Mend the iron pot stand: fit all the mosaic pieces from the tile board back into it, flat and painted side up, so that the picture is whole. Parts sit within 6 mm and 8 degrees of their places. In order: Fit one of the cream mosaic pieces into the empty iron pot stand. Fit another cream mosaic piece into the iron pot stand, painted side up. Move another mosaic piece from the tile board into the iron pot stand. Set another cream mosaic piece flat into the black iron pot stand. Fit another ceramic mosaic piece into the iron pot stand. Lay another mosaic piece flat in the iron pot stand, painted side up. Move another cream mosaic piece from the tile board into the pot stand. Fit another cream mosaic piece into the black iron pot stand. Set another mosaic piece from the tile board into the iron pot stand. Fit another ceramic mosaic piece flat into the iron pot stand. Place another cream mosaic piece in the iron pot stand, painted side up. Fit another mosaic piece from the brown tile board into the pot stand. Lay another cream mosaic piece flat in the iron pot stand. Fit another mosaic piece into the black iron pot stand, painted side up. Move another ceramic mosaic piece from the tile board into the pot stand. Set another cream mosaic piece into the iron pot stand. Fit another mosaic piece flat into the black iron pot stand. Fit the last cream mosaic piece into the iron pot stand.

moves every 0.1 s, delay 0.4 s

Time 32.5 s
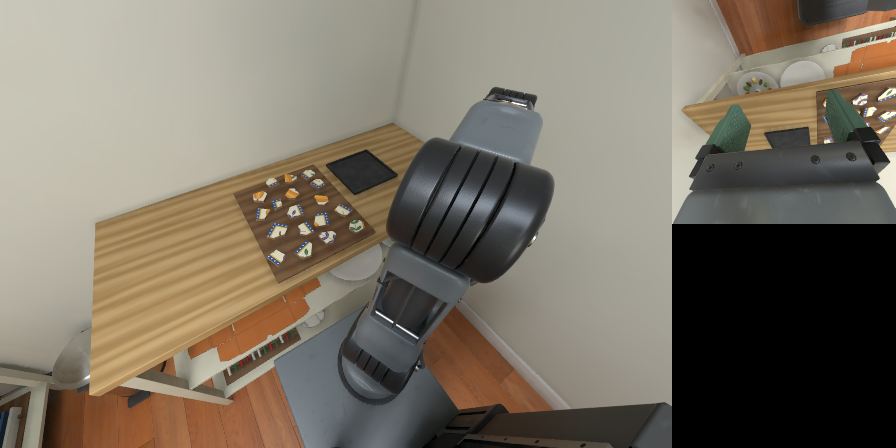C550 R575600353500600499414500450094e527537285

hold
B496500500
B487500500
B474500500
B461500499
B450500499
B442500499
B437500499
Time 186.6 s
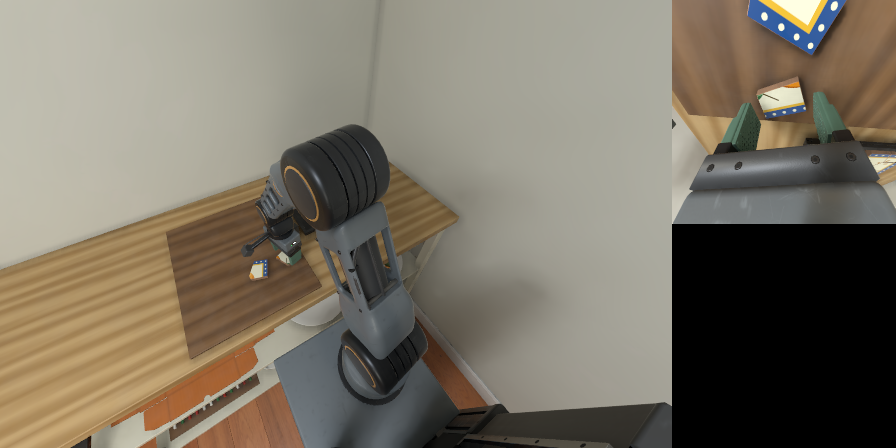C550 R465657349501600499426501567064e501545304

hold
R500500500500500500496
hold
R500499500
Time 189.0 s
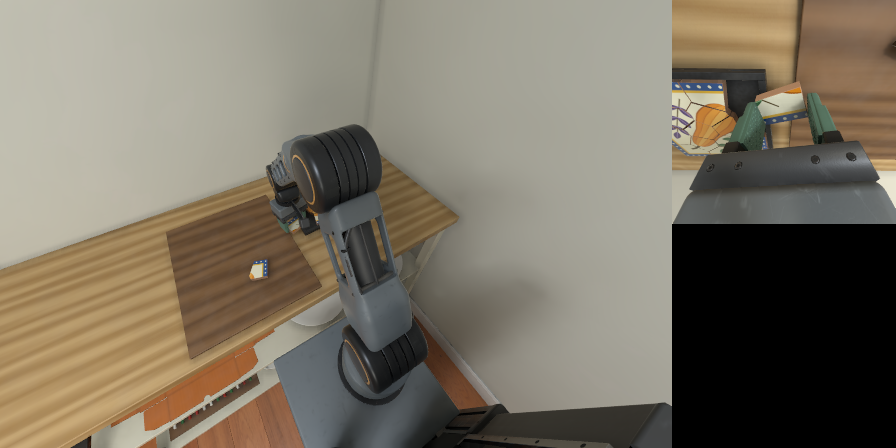C550 R467649376500600500437500423054e501550316

R502500520501463500500
R502502520500463499500
R502505519500467499500
R502507516500472500500
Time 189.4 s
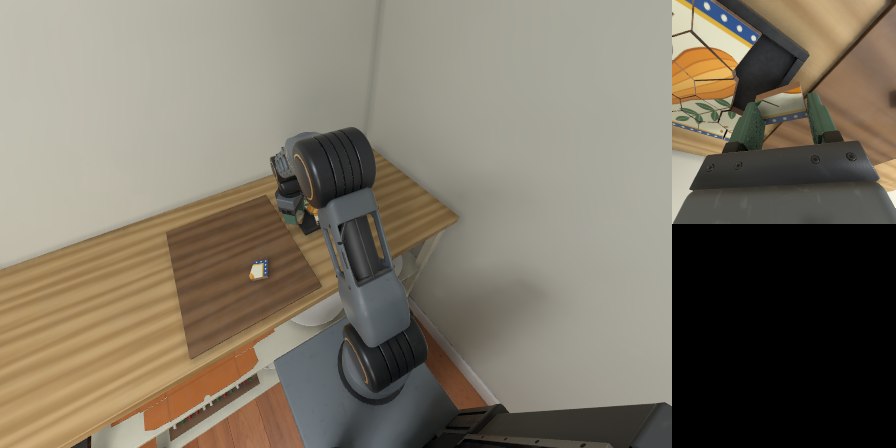C550 R468650384500600500480500402054e500553320

R501506511500480500500
R500505507500487500500
R500503503501494500500
hold
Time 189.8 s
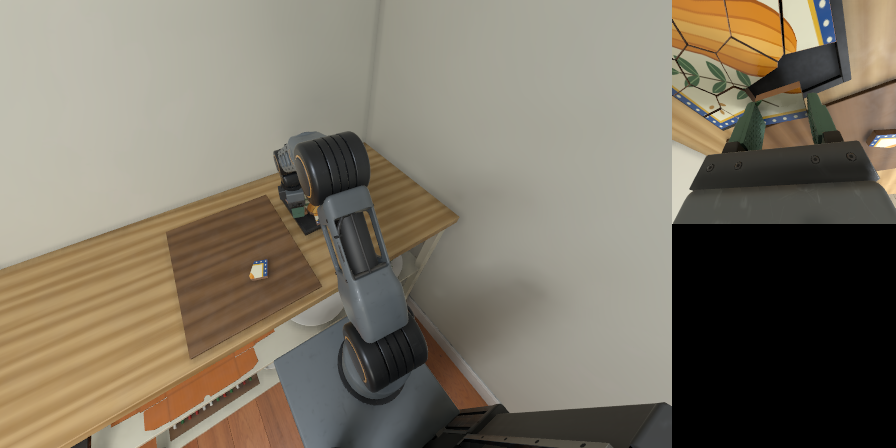C550 R469651392500600499530499404054e500558325

R500499500500500500500
hold
R500500500
R500501499
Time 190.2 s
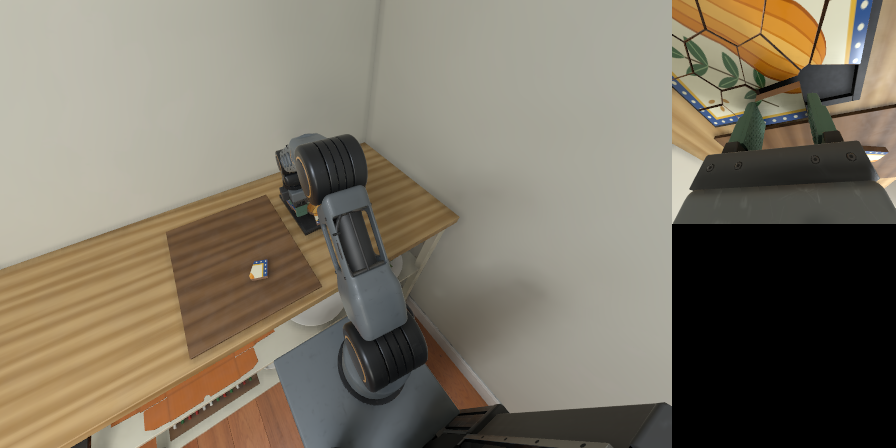C550 R469653394500600500545500411054e499560328

R500504500
R500507500
R501506501
R501503501501501501500
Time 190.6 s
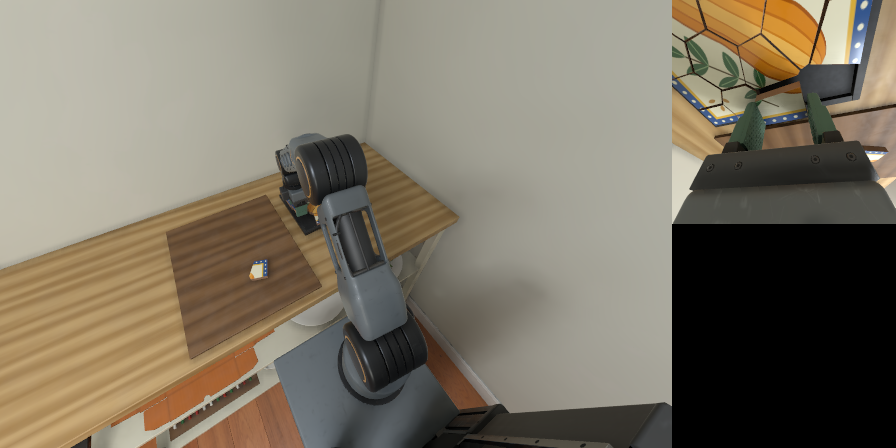C550 R469653395500600500545500411054e499560328

R501503501
R500504500500500500500
R499503500
R499501501500500500510
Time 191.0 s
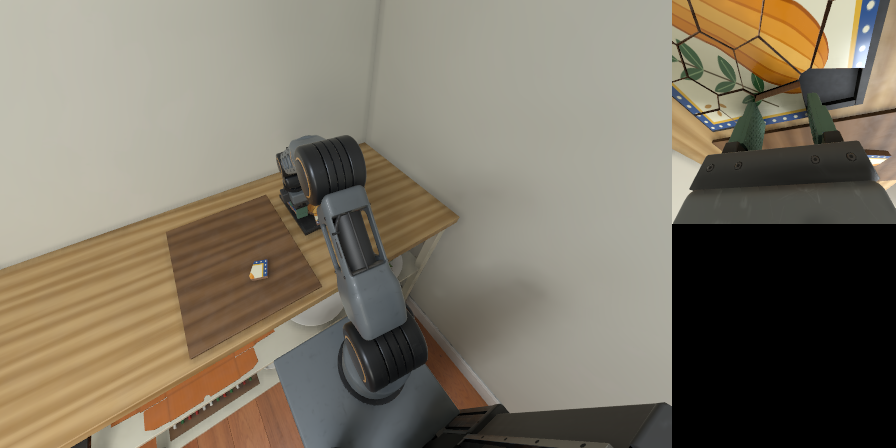C550 R469655395500600500545500411054e499561329

R499500500500500500507
hold
R500500500
hold
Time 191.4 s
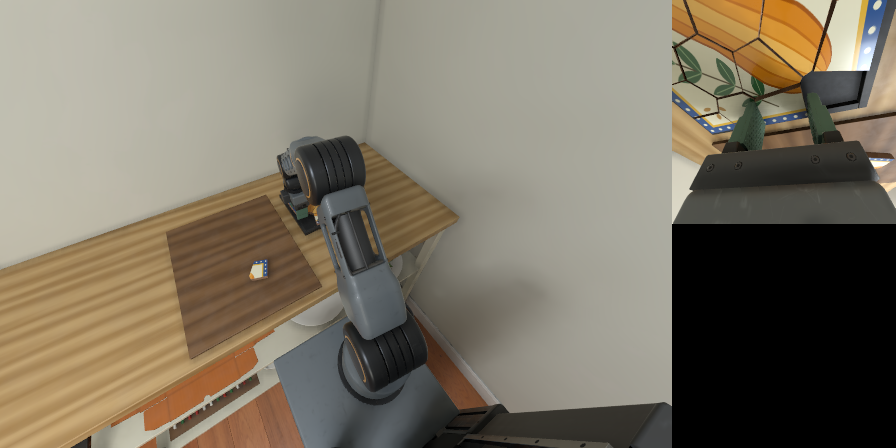C550 R469656395500600500545500411054e499562329

hold
hold
hold
R500494500
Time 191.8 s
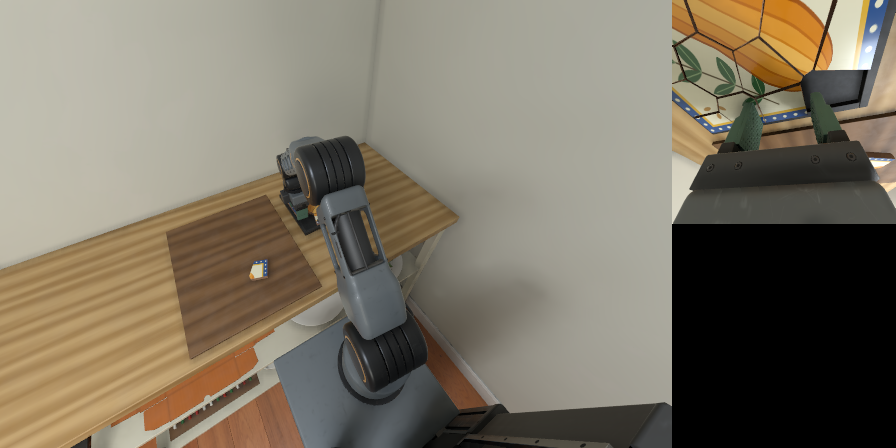C550 R469656395500600500545500411061e499562330

R499489499500500500511
R497486494500501500500
R494488486500502500500
R489491472500503500500
R484494460500504500500
R480497452500505500500
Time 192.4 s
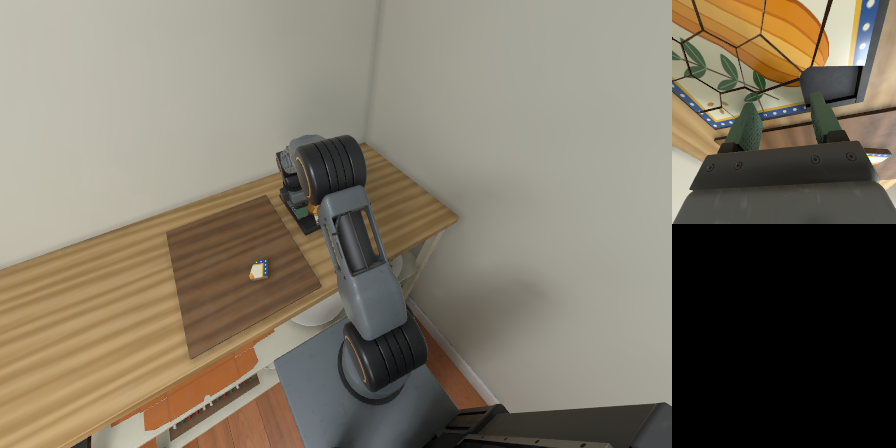C550 R469654395500600500545500410061e499561329

R478499449500506500500
R478500448499506500500
R478500447499506500500
R479501448499506500500
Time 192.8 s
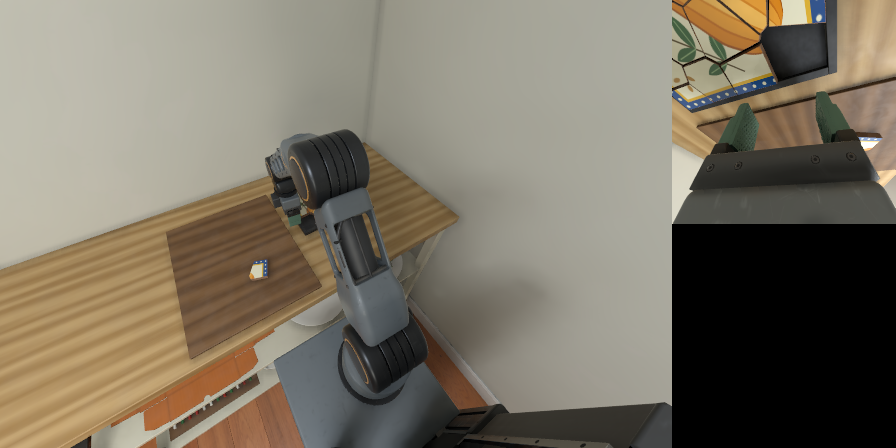C550 R464650381500600500540500408072e498555321

R479502448499506500500
R480503453500506500500
R483504460500505500500
R488505472
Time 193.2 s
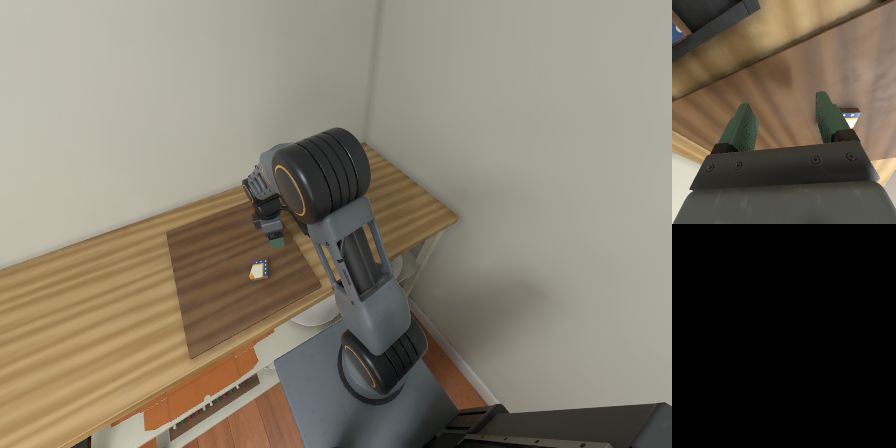C550 R453650357500600500531500405072e496547307

R493504483499502500500
R496502492
hold
hold
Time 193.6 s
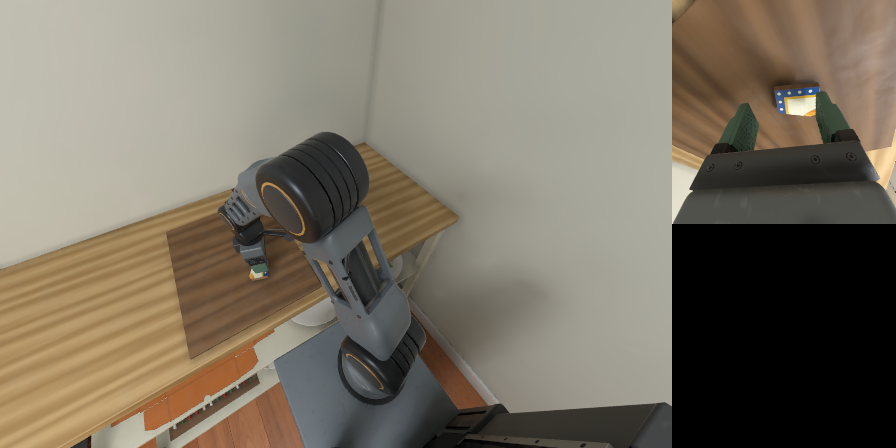C550 R447652340501600501524501403072e495545300

hold
R500509500500500500497
R500517500
R500516500499499500500
R500509500500499500496
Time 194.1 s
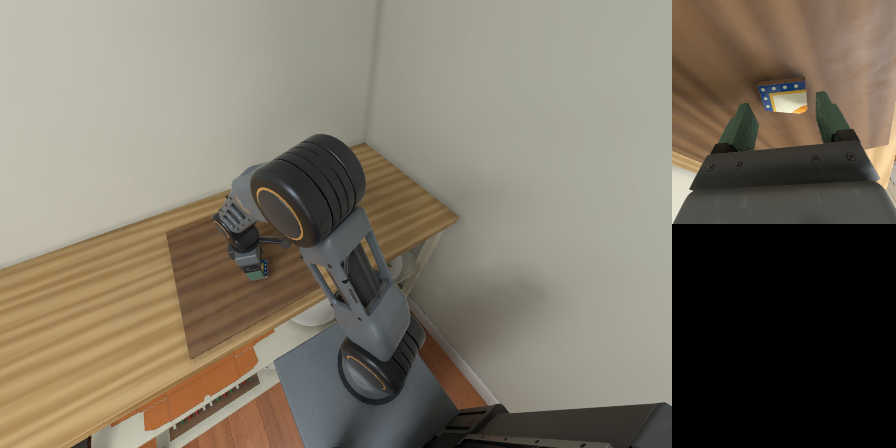C550 R446652338501600500523500403072e494545299

R500504500500500500500
R500502500500500500496
hold
R500500500500500500496
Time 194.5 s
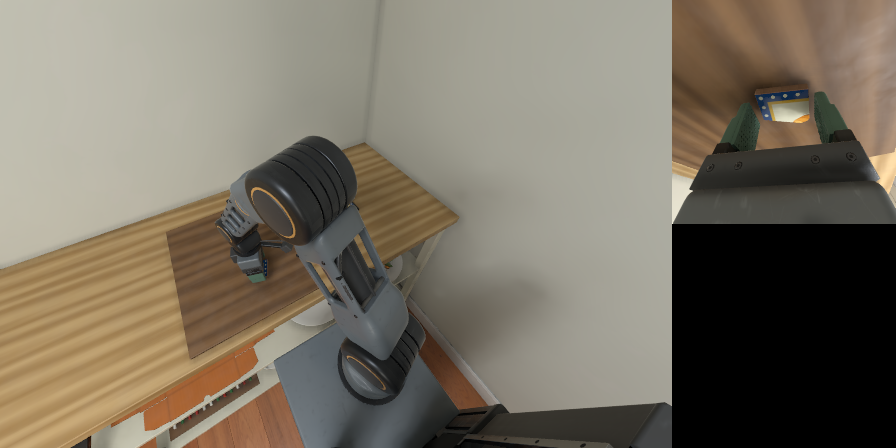C550 R446658338501600499523499403065e491547301

hold
hold
R500493500
R500487501500501501496
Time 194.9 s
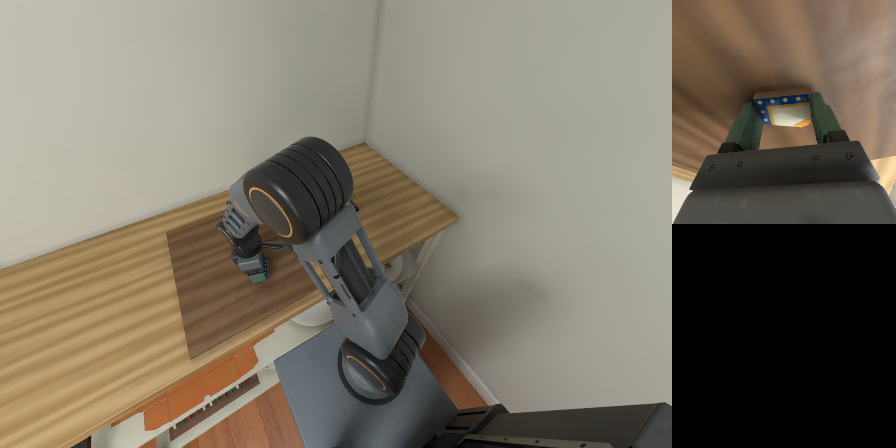C550 R446659338501600500523499403061e491548302

R502482503500504501500
R505481506500510500500
R508484511500520500500
R511490516500528500500
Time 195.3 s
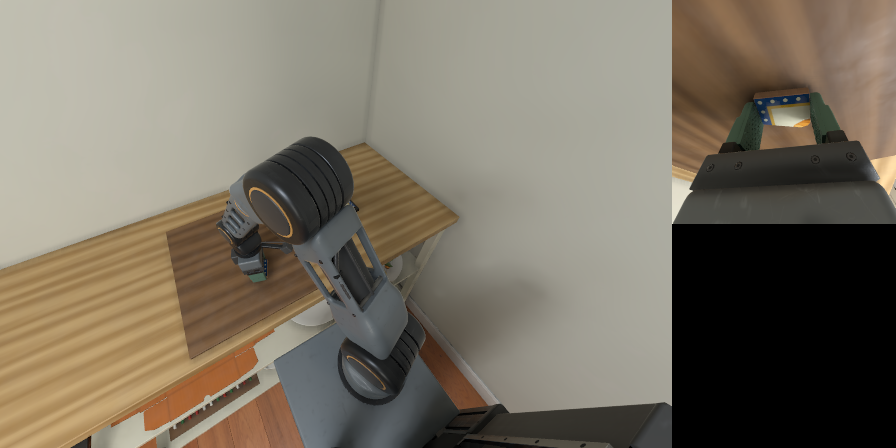C550 R446658338501600499523499403059e492547301

R514496520500533500500
R515499522500536499500
R515500522500537500500
R515500522500537500500
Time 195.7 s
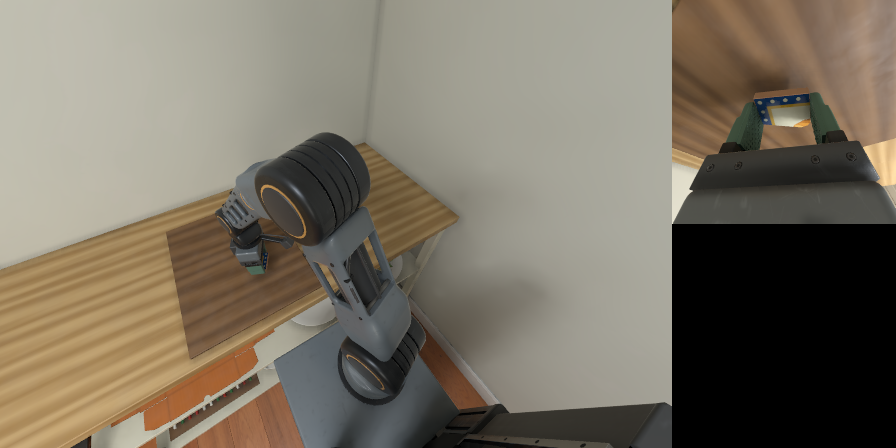C550 R447650340500600500508500400059e496545300

R516500521500537500500
R516500521500537500500
R515500521500537500500
R515499521500537499500
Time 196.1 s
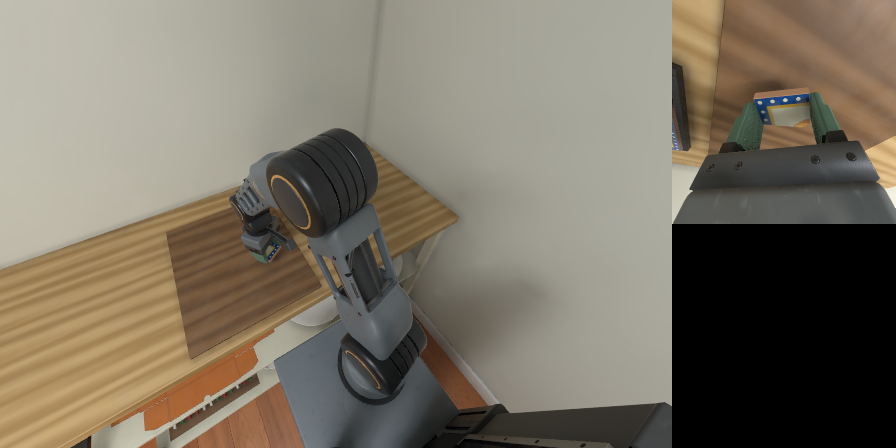C550 R453649349500600500458500409059e498545302

R516499521500536499500
R515500522500536500500
R515500521500537500500
R515500521500537500500
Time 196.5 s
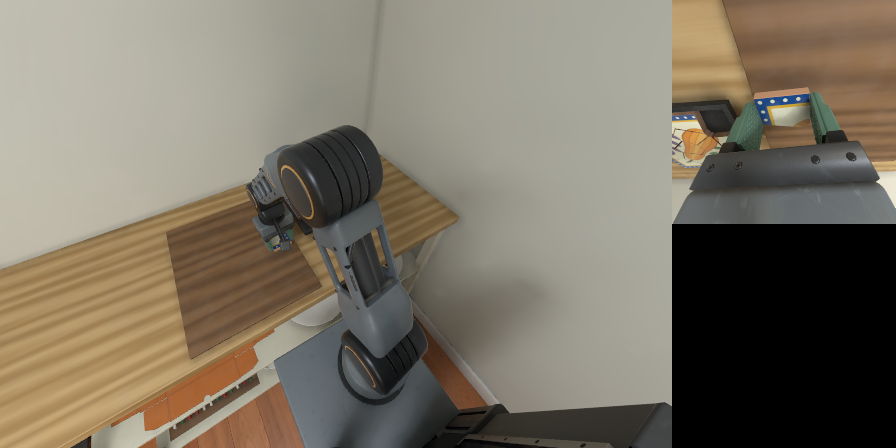C550 R460650359500600499413500451059e500546307

R516499521501537500500
R516500521500537500500
R515501521500537500500
R515502521500536500500
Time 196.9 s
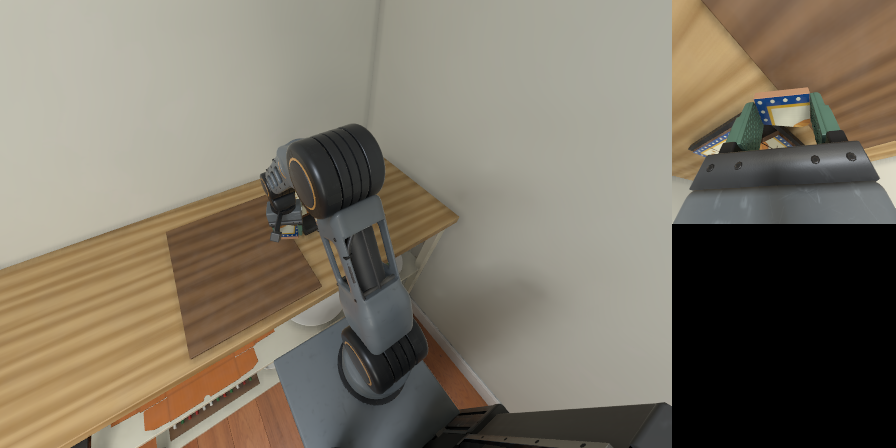C550 R467649368500600499400500502059e502548312

R514505518500533499500
R512506515500528499500
R508506511500520500500
R505505507500512500500
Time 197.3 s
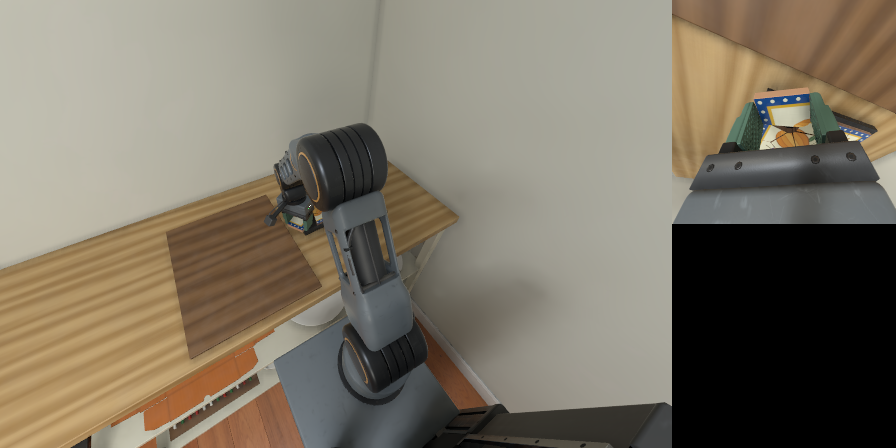C550 R473650376500600499412500548059e503549315

R502503503500506500500
R500501501
hold
hold
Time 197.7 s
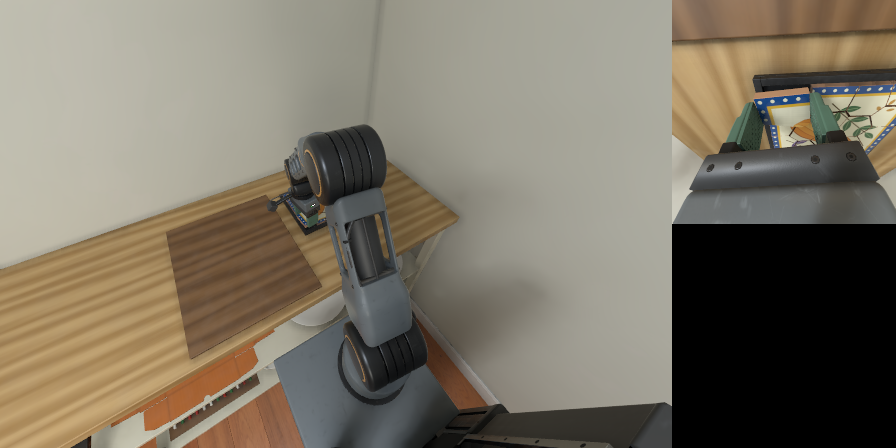C550 R478652382500600499439501579059e504552320

R500504500501499500500
R500508500
R500507501
R500503502
